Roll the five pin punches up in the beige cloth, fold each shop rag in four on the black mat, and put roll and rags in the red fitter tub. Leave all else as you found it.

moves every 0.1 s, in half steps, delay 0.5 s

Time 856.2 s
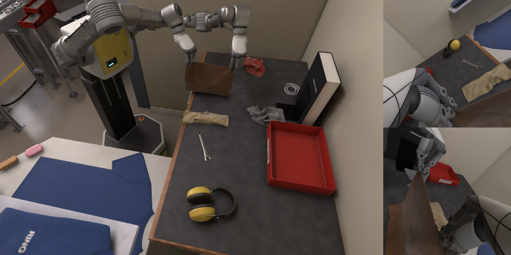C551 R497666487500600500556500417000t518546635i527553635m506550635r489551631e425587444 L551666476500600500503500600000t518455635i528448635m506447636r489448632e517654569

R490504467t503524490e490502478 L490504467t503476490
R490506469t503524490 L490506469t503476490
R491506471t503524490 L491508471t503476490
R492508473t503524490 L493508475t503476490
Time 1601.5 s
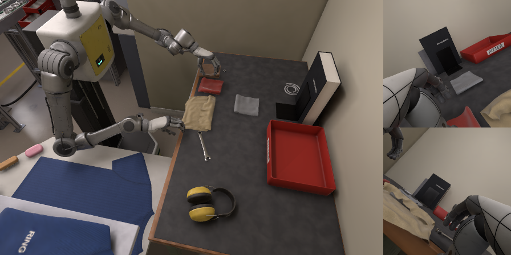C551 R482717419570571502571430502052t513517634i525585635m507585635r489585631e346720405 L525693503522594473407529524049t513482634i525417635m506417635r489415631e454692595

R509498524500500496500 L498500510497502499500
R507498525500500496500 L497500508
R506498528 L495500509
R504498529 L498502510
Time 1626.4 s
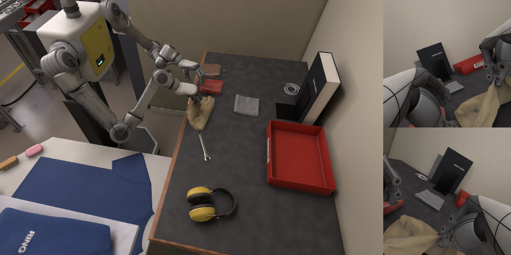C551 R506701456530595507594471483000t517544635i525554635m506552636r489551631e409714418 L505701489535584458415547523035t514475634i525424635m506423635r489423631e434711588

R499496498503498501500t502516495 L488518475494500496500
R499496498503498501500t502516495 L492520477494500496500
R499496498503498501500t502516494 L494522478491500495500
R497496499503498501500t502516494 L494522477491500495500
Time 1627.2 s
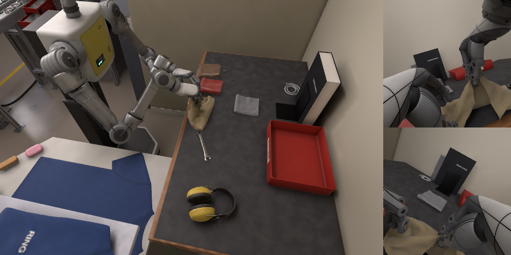C551 R506700455528595511595474485000t517544636i525554636m506553636r489551631e410713416 L499708479539578451418554519035t514475634i525424635m506423635r489423631e423719580

Rt502516495 L509506487
Rt502516495 L509502491
R498496501501500502500t502516495 L507500497
Rt502516495
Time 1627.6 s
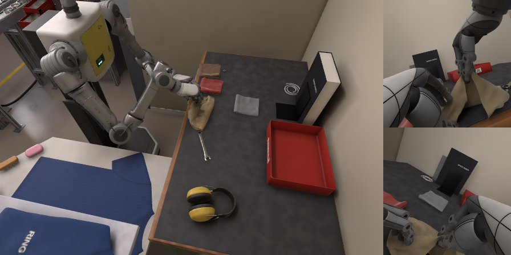C551 R506700455527595513596475487000t517544636i525554635m506553636r489551631e410713416 L499713473541574447419557516035t514475634i525424635m506423635r489423631e417723575

Rt502516494
R498498501t502516494
Rt502516494
Rt502516495
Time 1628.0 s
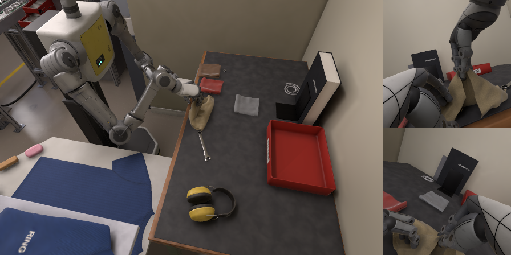C551 R507700455526596514596476488000t517544636i525554635m506553636r489551631e410713415 L501714470542573446419557515035t514475634i525424635m506423635r489423631e418723573

Rt502516495
Rt502516495
Rt502516495
Rt502516495
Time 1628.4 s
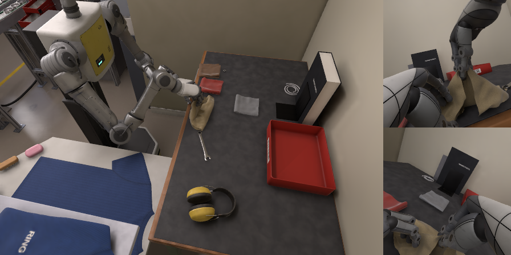C551 R507700455525596515596476487000t517544635i525554635m506553636r489551631e411713415 L502714471542573446420557515035t514475634i525424635m506423635r489423631e418723573

R496496502t502516495
Rt502516495
Rt502516494
R498498501t502516494
Rt502516494
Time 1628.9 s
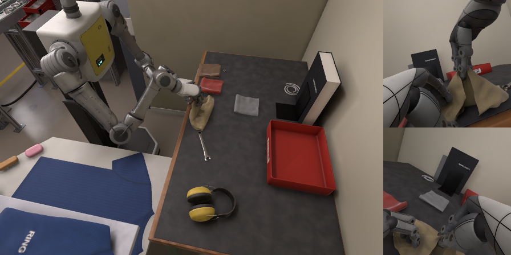C551 R507700455525596515596476487000t517544636i525554635m506553636r489551631e411713415 L502714471542573446420557515035t514475634i525424635m506423635r489423631e418723573

R498498501499500498500t502516495 L496498502
R496498500498500496500t502516495 L493498503
R492498502498500495500t502516495 L490496507
R487498501497500493500t502516495 L488496508
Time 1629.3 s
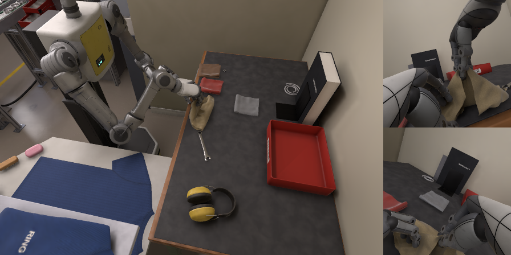C551 R506699455525596515596476487000t517544636i525554635m506553636r489551631e411713415 L502714471542573446420557515035t514475634i525424635m506423635r489423631e418723573

R486498502497500493500t502516495 L485494511e500498515
R484500503497502493500t502516495 L483494512
R484504503496502491500t502517494i498491497 L485494516
R483506501495502489500t502520493i497489496m500494497 L485496516
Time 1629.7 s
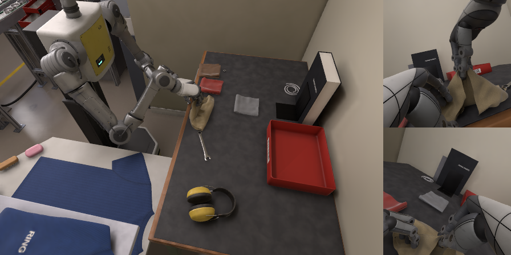C551 R506699455528595514596474488000t517544636i525554635m506553636r489551631e409713415 L501714471542573446420557515035t514475634i525424635m506423635r489423631e417723573

R483504501495502489500t503523491i497488495m499493496 L486494517
R482504504496500491500t503525490i496486494m499492496 L487494519501500497500
R484504503497500493500t503527488i496485493m499491495 L489496520503498497500
R484506503498500492500t504530487i495484493 L491498519505496496500
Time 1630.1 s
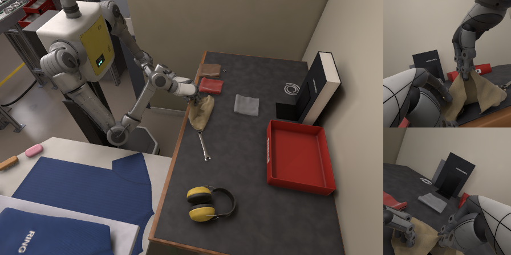C551 R503700455533594511594468488000t517544636i525554636m506553636r489551631e405715415 L498713474542573446420557515035t514475634i525424635m506423635r489423631e416723577

R484508503498500492500t504530487 L491496519
R483508501497502493500t504532487 L491496519502498495500
R485508500497500493500t504532487 L494496520502498495500
R486508502498498492500t504532486 L494498520503496497500
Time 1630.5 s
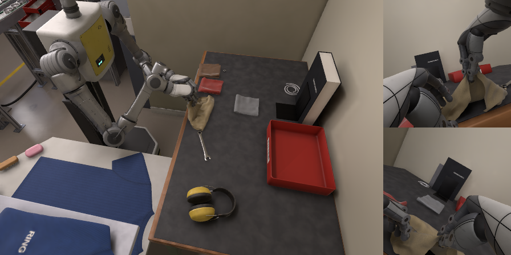C551 R500701455540591507591461488000t517544636i525554635m506552636r489551631e399718415 L495713478543573447420558515035t514475634i525424635m506423635r489423631e413723580

R486508502498498492500t504531486e474506492 L494498520503496497500
R486508502497500493500t504531486i500483493e476504491 L494496520505498496500
R486508502497500493500t504532486e476506496 L492496521503498497500
R486510502498498492500t504531487 L492498521503496497500
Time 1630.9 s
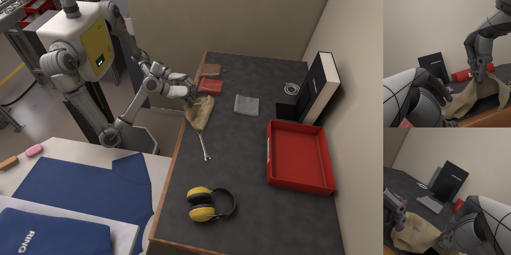C551 R498703456545589506589456488000t517543636i520554635m507551635r489551631e393720415 L494712482546573449422561515035t514475634i525424635m506423635r489423631e410723583

R485510500498498492500t504531487i495486494 L494498520503496497500
R487510500497500493500t504530487 L493496519503498497500e497496517
R487512501497500493500t504530487 L494496520505498496500e495496518
R488510503498498492500t504530487 L495498522504496494500e491498513
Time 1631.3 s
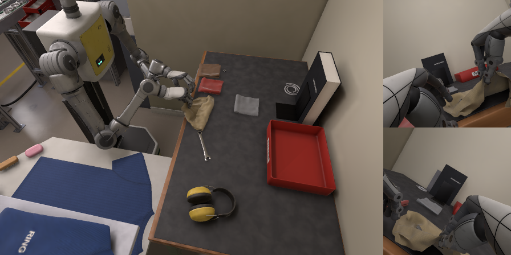C551 R495705456550586504586450490000t517544636i526552635m507551635r489551631e388722414 L493712487549573452423562515035t514475634i525424635m506423635r489423631e408723586

R486510502499498494500t504530487 L496498520502496495500e488498512
R486510502498498495500t504530487 L496498520503498497500
R487512501498500495500t504529487 L498500521503500497500
R490510502498500492500t504529487 L499502522501500497500
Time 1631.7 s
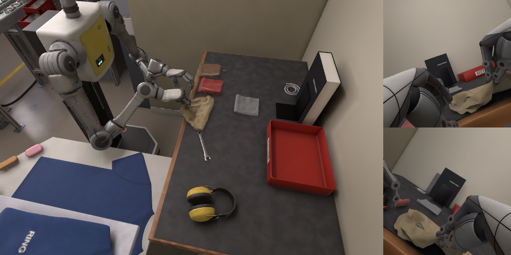C551 R493708456555583503583445492000t517545635i528551635m507553636r489551631e381723414 L493711492552572455425564515035t514475634i525424635m506423635r489423631e406723589

R490512502498500492500t504529487 L499502522501498497500
R487512501498500495500t504529487 L500500520500498496500
R489510501498498495500t504529487 L501500517500500496500
R492508502498498495500t504529487 L500502515503500497500
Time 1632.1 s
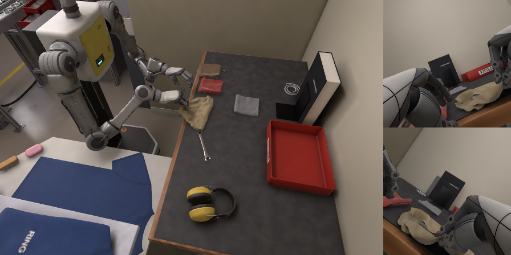C551 R491710457559581502581441493000t517545635i528551635m507553636r489551631e376724414 L492711496556571457426566515035t514475634i525424635m506423635r489423631e403722592

R494506501t504529487 L501502511
R494504501499500498500t504529487 L501500506
R496502500t504529487 L500500504
Rt504529487
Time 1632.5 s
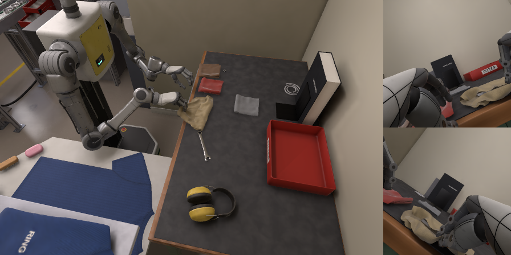C551 R489713457563578501578437495000t518545635i528551635m507553636r489551631e370725415 L493712501558570458428568515035t514475634i525424635m506423635r489423631e400721595

Rt504529487
Rt504529487
Rt504529487
Rt504529487
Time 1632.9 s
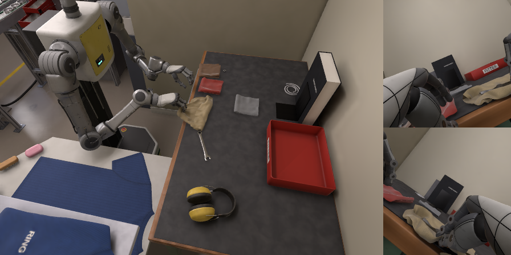C551 R488714457564577501577436496000t518545635i528551635m507553636r489551631e368725416 L493712502558570459428568515035t514475634i525424635m506423635r489423631e400721597

Rt504529487
Rt504529487
Rt504529487
R496498500501500497500t504529487
R495500498t504529487
R494502496t504529487
R492502497501498497500t504529487
R489504496t504529487
R489506494500496496500t504529487
R489506494500496496500t504529487
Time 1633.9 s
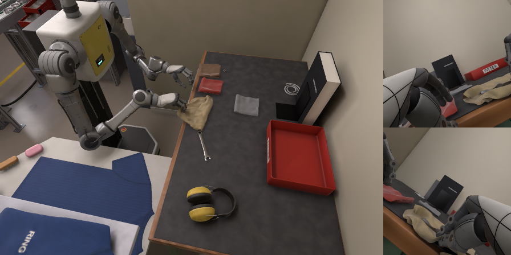C551 R488714457565576501576435495000t518545635i528551635m507553636r489551631e367725416 L493713502558570459428568515035t514475634i525424635m506423635r489423631e400721597

R489506494500498496500t504529487
R489506494502498495500t504529487
R489506494t504529487m498490495
R488506492501496497500t504529487
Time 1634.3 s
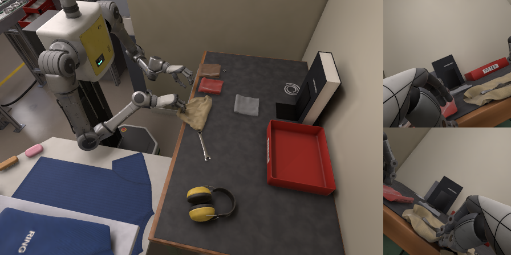C551 R487715456566575502575434496000t518545635i528551635m507553636r489551631e364725415 L493713503558570459428568515035t514475634i525424635m506423635r489423631e400721597

R488504492503496497500t504529487
R488504492503498497500t503529487
R488504492501498497500t503528487
R488504492501496497500t503528487
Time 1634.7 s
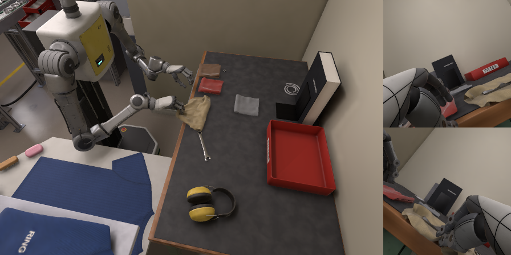C551 R485717455568573504573432497000t518545635i529551635m507553636r489551631e359725414 L493713503558570459428568515035t514475634i525424635m506423635r489423631e400721597

R488504492t503528487e485496487
R488504492504498498500t503528487
R488502492503496497500t503528488
R488502492t503528488
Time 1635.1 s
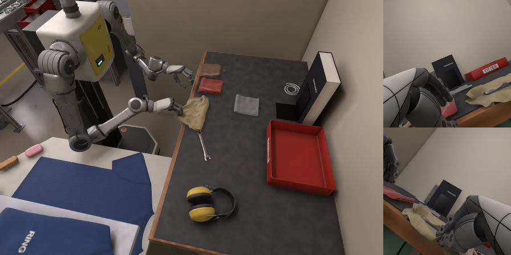C551 R483718454570571507572430498000t518546635i529551635m505552636r489551631e355725413 L493713502558570459428568515035t514475634i525424635m506423635r489423631e400721597

R491502495502498499500t503528488
R494500496t503528487
R494500496t503528487i492487494
Rt503528487
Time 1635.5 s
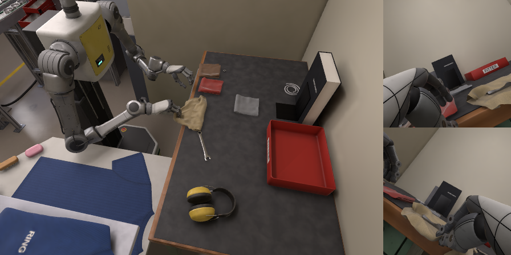C551 R481719452571570509571429498000t518546635i529552635m505552636r489551631e351724411 L493713502558570459428568515035t514475634i525424635m506423635r489423631e400721597

Rt503528488
Rt503528487
Rt503528487
Rt503528487
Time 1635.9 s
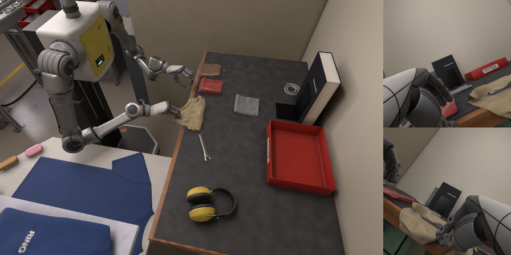C551 R480719451571570511570429499000t518546635i529552635m505553636r489551631e349723411 L493713502558570459428568515035t514475634i525424635m506423635r489423631e400721597

Rt503528487
Rt503528487
Rt503528487
Rt503528487 Lt500501500i500498500m500499500r500499500
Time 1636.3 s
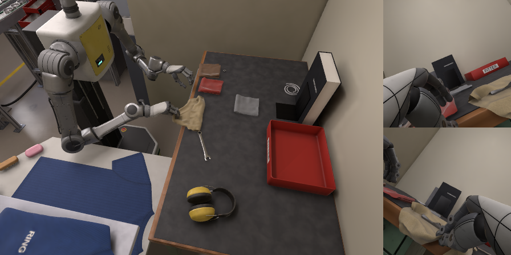C551 R479719451571570511570429499000t518546635i529552635m505552636r489551631e349723411 L493713502558570459428568515035t514475634i525423635m506423635r489423631e400721597

R497498499502498499500t503528487 L497500497499500498500t499505500i500495500m500495500r500495500
Rt503528487 L497502493500502496500t499508500i500492500m500492500r500492500
R497500499500498500500t503528487 L494504487500502496500t498511500i500490500m500490500r500490500
Rt503528487 L494508483499504494500t498511500i500489500m500489500r500489500
R498498501500496500500t503528487 L492512477499506494500t498511500i500489500m500489500r500489500
R498496501501494502500t503528487 L492514473500506491500t499508500i500492500m500491500r500492500e491508484
R499498498t503528487 L493512470500506491500i500495500m500495500e489508481
R499498498500496500500t503528487 L493514470500508491500r500498500e485510476
R497498499500494500500t503528487 L492514473499508489500e481512473
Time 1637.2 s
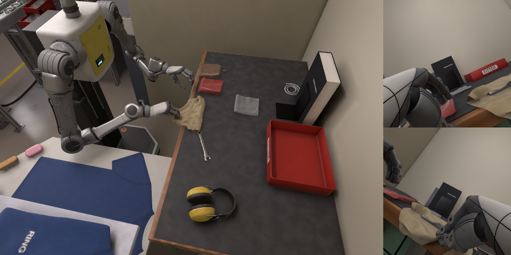C551 R479720451571569512570429499000t518546635i529552635m505552636r489551631e349723410 L493713500559569458430570516053t513484634i525414635m506414635r489414631e398722594

R497498499501494502500t503528487 L492514473498506490500e478512471
R499498498501496502500t503528488 L492514473498506492500e477512464
R500498500501496502500t503528488 L494514472500508491500
R498498501501496502500t503528487 L494514472499508489500
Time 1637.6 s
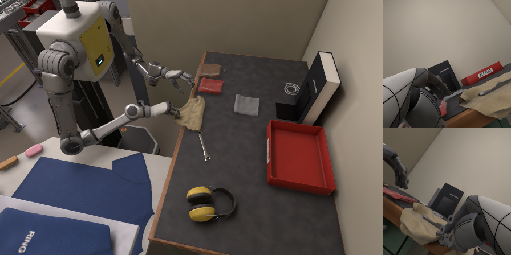C551 R480720451570570515571429501000t518546635i529552635m505552636r489551631e350721406 L492716494562565456436574519073t511493634i525405635m506404635r489404631e395724589

R498496501500496500500t503528487 L492514473500508491500e475508461
R498496501500496500500t503528487 L491512476498506492500e497502484
R500498500501496502500t503528487 L494510481499506494500e511500499
R500500500501496502500t503528487 L496510486500506496500e519498509
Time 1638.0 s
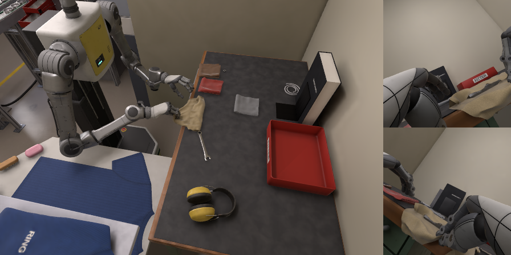C551 R480720450569571518571430504000t518546635i529552635m505552636r489551631e352720402 L491720488564560453442579522073t511494634i525404635m506404635r489404631e390727582

Rt503528487 L498506490
Rt503528488 L498502495499502498500
Rt503528488
Rt503528487
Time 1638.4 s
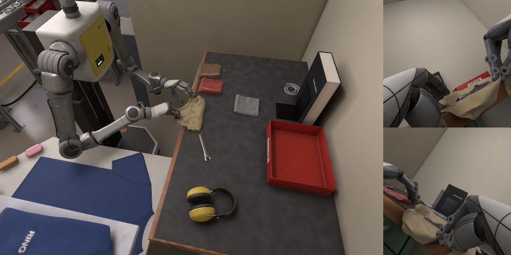C551 R480719450567571520572430506000t518546635i529552635m505552636r489551631e353719399 L489723482566556450449582525073t511494634i525404635m506404635r489404631e387728577

Rt503528487
Rt503528487
Rt503528487
Rt503528487
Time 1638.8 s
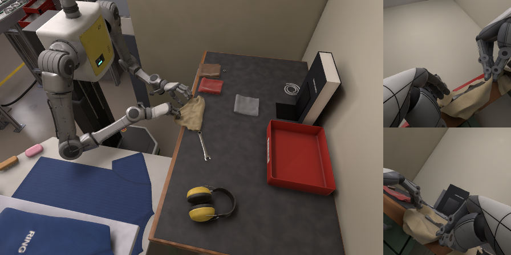C551 R480720450567571521572431506000t518546635i529552635m505552636r489551631e353718398 L489724480566555448451583526073t511494634i525404635m506404635r489404631e390727579

Rt503528487
Rt503528487 L499500498
Rt503528487 L498500492
Rt503528488 L498500490499500498500t500501500
Rt503528488 L499500489
Rt503528487 L499500489
Rt503528487 L498502490
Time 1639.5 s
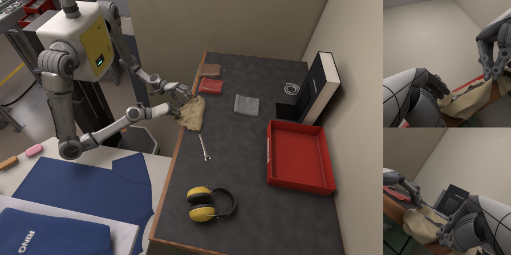C551 R480720450567571521572431506000t518546635i529552635m505552636r489551631e353718398 L489724479566555448451583526073t511494634i525404635m506404635r489404631e390727579

Rt503528487 L498502490
Rt503528487 L498500490
Rt503528487 L498500492499500498500m500499500r500499500
Rt503528487 L500500491
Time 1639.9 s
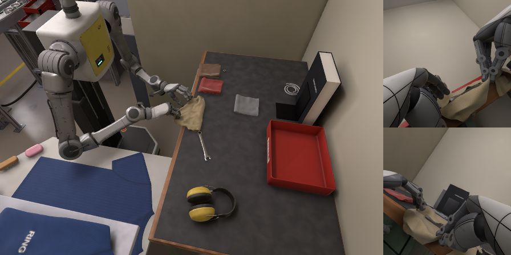C551 R480720450567571521572431506000t518546635i529552635m505552636r489551631e353718398 L489724477566554448452584526074t511494634i525404635m506404635r489404631e392727578

Rt503528487 L500502491
Rt503528487 L498500490
Rt503528487 L498500490
Rt503528487 L498500490
